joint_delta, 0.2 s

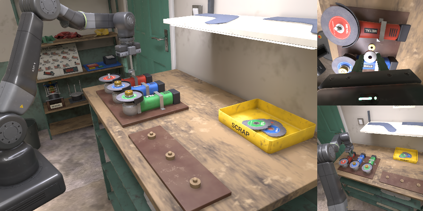R joints -12 41 56 0 83 111, 659 62 140, 0 0 -100, 99 -16 0, 36. Torso joints 360. Base. Camera -54 -884 474, 62 67 -42, 71 -70 -7

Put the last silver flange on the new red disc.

R478481517501502285464 B500500500
